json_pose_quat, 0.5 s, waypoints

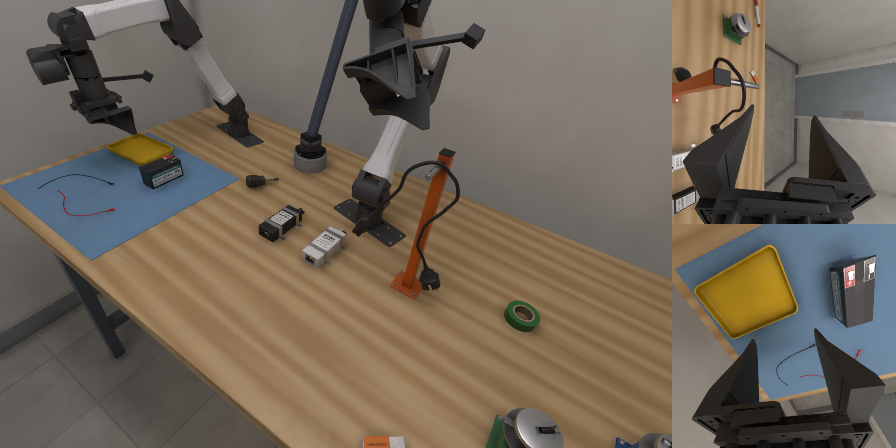R 398 -296 920, -6 2 -100, -6 100 2, 75. L 203 459 1187, 58 64 -51, 68 -3 74, 75. Camera 659 740 1388, -57 -52 -64, -72 69 8
{"right": {"position": [0.398, -0.296, 0.920], "rotation": [0.027, 0.030, -0.999, -0.009], "gripper": 0.075}, "left": {"position": [0.203, 0.459, 1.187], "rotation": [0.048, 0.520, 0.696, 0.492], "gripper": 0.075}}

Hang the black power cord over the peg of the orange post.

{"done": true}
